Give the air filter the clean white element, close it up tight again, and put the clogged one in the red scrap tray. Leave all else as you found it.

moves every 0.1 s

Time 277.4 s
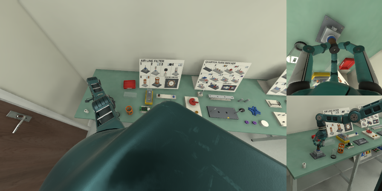C561 R411691343499597524499476597025t500479652i518510652m482510652e447612294

R502499501500443499500
R502499502500442499500
R501499502501442500500
R501499502501442500500
R500499502501442500500
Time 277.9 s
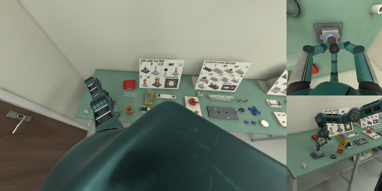C561 R411691343479597513421475556025t500480652i518510652m482510652e446611294

R500499503501442499500
R499499502501442500500
R499499502501442500500i484490491m515490492
R498499502501442500500
R498499502501442500500
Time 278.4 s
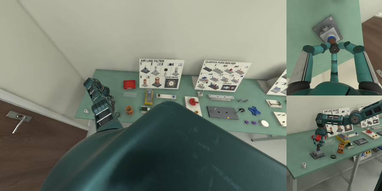C561 R411691344478597489413476458025t500480652i518510652m482510652e446615291

R498499501500442501500i484490491m515490492
R498499501500442501500i484489491m515490492
R498500500501443501500i484489491m515490492
R498499499501443501500i484489491m515490492
R498499499500442500500i484489491m515490492
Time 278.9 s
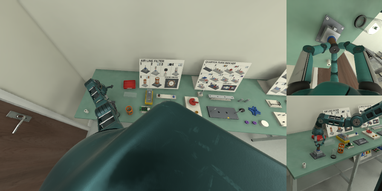C561 R411691344501597476504476403025t500479652i518510652m482510652e449620288

R498500499500446500500i485489491m515490492
R499499499500466501500i485489491m515490492
R500499500500487501500i484489491m515489492
Ri485489491m515489492
Ri485489491m515489492
Ri485489491m515489492
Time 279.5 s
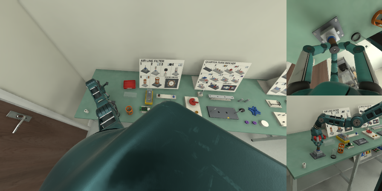C561 R411691344511597479543476413025t500480652i518510652m482511652e450620288

Ri485489491m515489492
R500499499i485489490m515489491
Ri485489490m515489491
Ri485489491m515489491
Ri485489491m515489492
Ri485489491m515489492
Ri485489491m515489492
Rt500507497i492494496m508494496
Rt500499500i499500500m501500500
R500499500500502500500i501500500m499500500
R500499500500503500500t500499500i501501500m499501500
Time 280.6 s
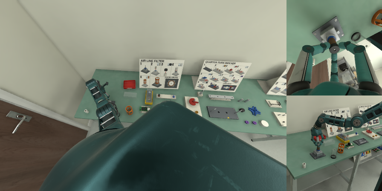C561 R411690344510597478542476412028t500478653i520511653m481511653e450621288

R501499500500515500500t500499500i501501500m498501500
R502500499499536500500t500498499i502501499m498501499
R502500499499552500500t500495500i504502500m497502500
R502500500500557499500t500496500i503502500
R501500500500558499500
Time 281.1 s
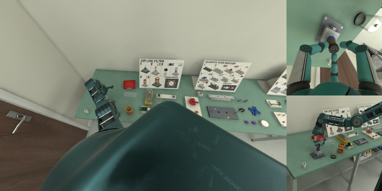C561 R411690344497597475489475404035t500474653i523513652m478513652e449620288

R501500499500558500500
R501500499500558500500
R501499499500558499500
R500499499500558499500
R500500498500558500500
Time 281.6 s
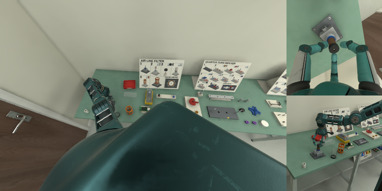C561 R411690344477597491410476463038t500472653i524514652m477513653e446615291

R500500498500558500500
R501500498499558500500
R500499499499558500500
R500499499500557500500
R499499499500557500500
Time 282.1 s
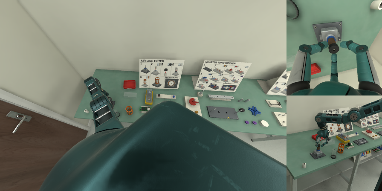C561 R411690343483597517431475568038t500472653i524514652m477513653e445611294

R499500499500558500500
R498500500499558500500
R499500500499558501500
R499500501500558501500
R500501501500558500500
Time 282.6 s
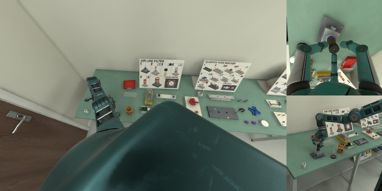C561 R411690343506597524525476594038t500472653i524514652m477513653e447613294

R499500501500558500500
R499500501500557500500
R499500501500557500500
R499500502500558500500
R500500502501558500500
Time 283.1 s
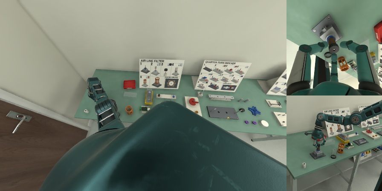C561 R411690344523597508591475534038t500472653i524514652m477513653e449617291

R500500501501558501500
R500500501501557501500
R501500501500557500500
R500500501500545500500
R499500500501523500500
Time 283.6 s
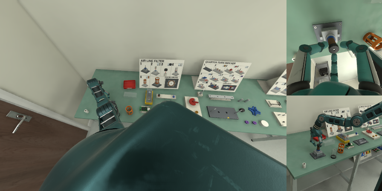C561 R411690344518597483571476434038t500472653i524514652m477513653e450620289

hold
hold
hold
hold
hold
R500501500
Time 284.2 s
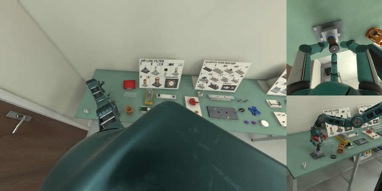C561 R411690344517597483568476430038t500472653i524514652m477513653e450621288

hold
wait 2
Rt500506500i496498500m505497500
R500500500500499500500
Rt500506500i496498500m505497500
R500500500500499500500t500506500i496497500m505497500
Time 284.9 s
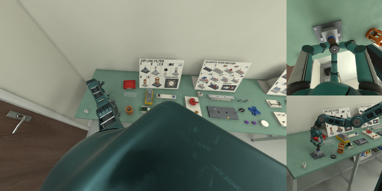C561 R411691344517597483568476431029t500477653i520512652m481511653e450620288

R501500499500498500500t500500499i496497500m501500500
R501500499499493500500t500504499i497498499m505497498
R500500498499475500500t500509496i491495495m511494494
R499500498500455500500t500512495i489494494m513492493
R500500498500444500500t500512495i488493494m513492493
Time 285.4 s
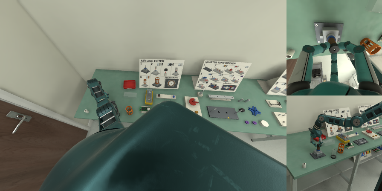C561 R411691344522597490588475460026t500479653i519511652m482510653e450620288

R500499498500442500500t500513494i487492493m514491492
R501499498499442500500t500514494i485491492m516490491
R501499498499442500500
R501499498499442500500m516490491
R502499499500442500500i485491492m516490491
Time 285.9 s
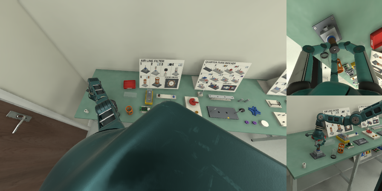C561 R411691343521597512584475549025t500479652i518511652m483510652e449617291

R502499499500443500500
R502499499500443500500
R502499500500442499500
R502499500500442499500
R501499500500442499500
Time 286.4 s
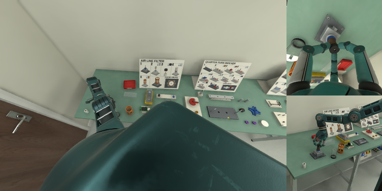C561 R411691343500597525499475597025t500479652i518511652m483510652e447612294

R501499501500442500500
R501499501500443500500
R501499501500443500500
R500499501501442499500
R500499501501442500500
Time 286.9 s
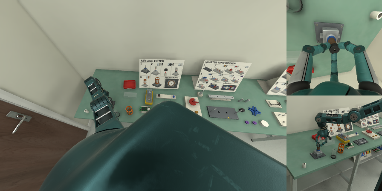C561 R411690344477597509411476538025t500479652i518511652m482510652e446612293

R499499501500442500500
R499499501500442500500
R499499501501442500500
R498499501501442500500
R498499500501442501500
